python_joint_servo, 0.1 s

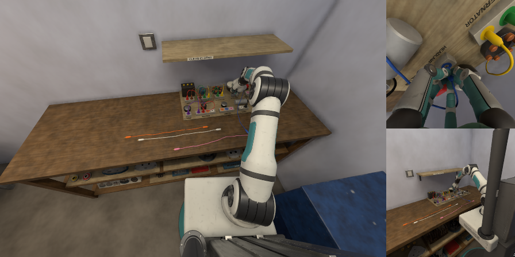R joints 14 52 66 11 33 -21, 841 -171 67, 49 -2 -87, 87 -2 49, 7, tips 0 -12 144, 10 -3 148, 7 8 146, -6 9 145, -11 -2 148. Torso joints 587. Base. Camera 15 184 724, 58 -2 -81, -3 -100 0
arm.servo_j([0.250, 0.903, 1.156, 0.197, 0.585, -0.363])
arm.gripper.move(0.007)
arm.move_thumb(0.000, -0.012, 0.144)
arm.move_index(0.010, -0.003, 0.148)
arm.move_middle(0.007, 0.008, 0.146)
arm.move_ring(-0.006, 0.009, 0.145)
arm.move_little(-0.011, -0.002, 0.148)
torso.move(0.587)
base.move(0.000, 0.000, 0.000)

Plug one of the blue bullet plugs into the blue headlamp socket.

arm.servo_j([0.250, 0.909, 1.155, 0.198, 0.582, -0.364])
arm.gripper.move(0.000)
arm.move_thumb(0.000, 0.000, 0.136)
arm.move_index(-0.019, 0.006, 0.127)
arm.move_middle(-0.007, -0.010, 0.129)
arm.move_ring(0.007, -0.010, 0.130)
arm.move_little(0.018, 0.005, 0.126)
